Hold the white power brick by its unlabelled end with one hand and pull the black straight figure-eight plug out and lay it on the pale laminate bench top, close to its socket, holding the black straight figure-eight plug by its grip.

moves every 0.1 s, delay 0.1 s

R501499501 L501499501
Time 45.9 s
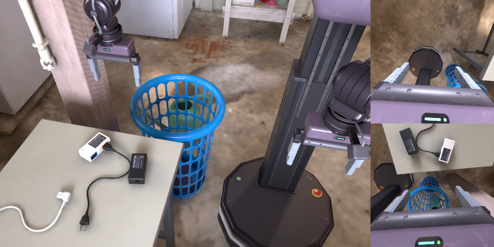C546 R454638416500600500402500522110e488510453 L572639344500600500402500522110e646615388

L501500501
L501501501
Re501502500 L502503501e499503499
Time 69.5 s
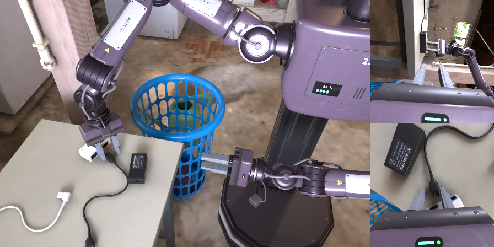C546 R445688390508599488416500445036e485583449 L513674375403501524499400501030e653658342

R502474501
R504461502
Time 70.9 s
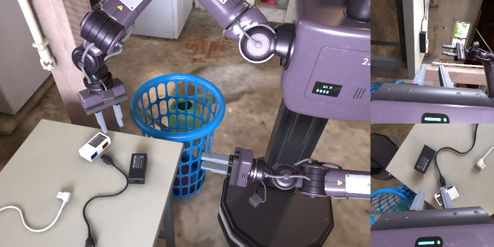C546 R451659391508599488416500445036e496569454 L513674375403501524499400501030e653658342

hold
hold
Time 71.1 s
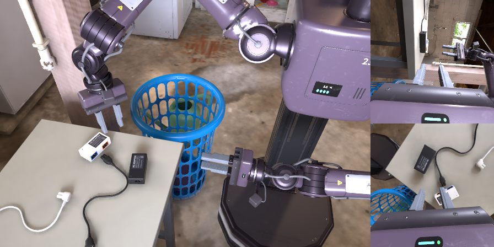C546 R451659391508599488416500445036e496569454 L513674375403501524499400501030e653658342

hold
hold
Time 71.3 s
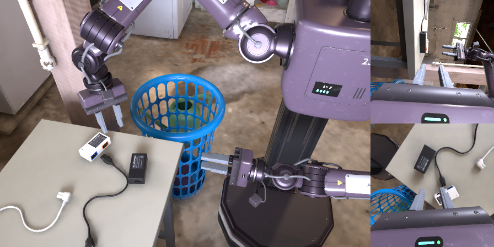C546 R451659391508599488416500445036e496569454 L513674375403501524499400501030e653658342

hold
hold
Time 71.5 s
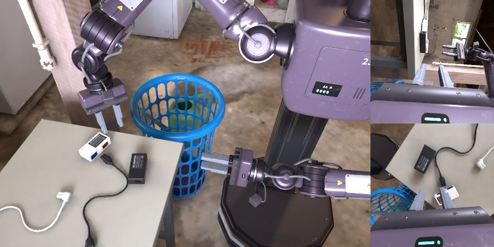C546 R451659391508599488416500445036e496569454 L513674375403501524499400501030e653658342

done
